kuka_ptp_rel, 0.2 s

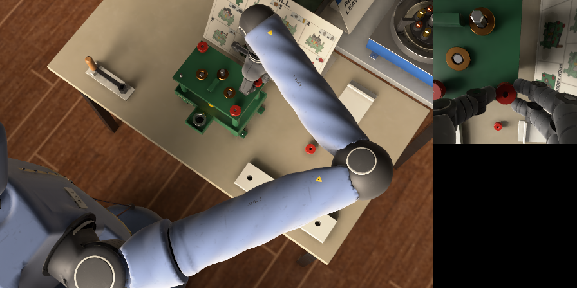R joints 102 37 -106 108 -78 7 162, 731 -168 982, -1 1 -100, 100 -4 -1, 23, tips 0 -24 177, 15 21 178, -15 20 177. Torso joints 732. Base. Camera 196 -504 2509, 19 20 -96, 59 -81 -5

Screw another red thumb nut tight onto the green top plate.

PTP_REL {A1 1.14, A2 -0.42, A3 -1.60, A4 0.25, A5 1.00, A6 0.27, A7 -4.58}
GRIP(26.7)
SET_thumb({thumb_x 0.0, thumb_y -3.8, thumb_z -0.2})
SET_index({index_x 0.0, index_y 3.6, index_z 0.2})
SET_middle({middle_x 0.0, middle_y 3.6, middle_z 0.2})
